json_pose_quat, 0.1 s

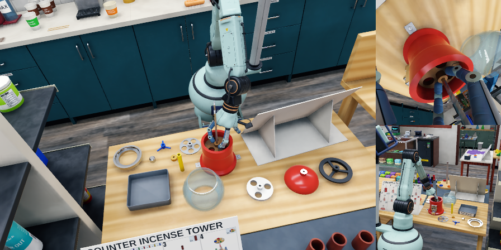R 388 -114 121, 20 -36 -91, 46 -79 41, 95, tips 0 -119 121, 21 12 147, -21 12 147. Base. Camera 1082 -255 939, -71 3 -70, 16 98 -12
{"arm": {"position": [0.388, -0.114, 0.121], "rotation": [0.204, 0.944, 0.254, 0.051], "gripper": 0.095, "thumb": [0.000, -0.119, 0.121], "index": [0.021, 0.012, 0.147], "middle": [-0.021, 0.012, 0.147]}, "base": [0.000, 0.000, 0.000]}

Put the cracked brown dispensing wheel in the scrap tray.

{"arm": {"gripper": 0.091, "thumb": [0.000, -0.116, 0.123], "index": [0.020, 0.011, 0.148], "middle": [-0.019, 0.011, 0.147]}}
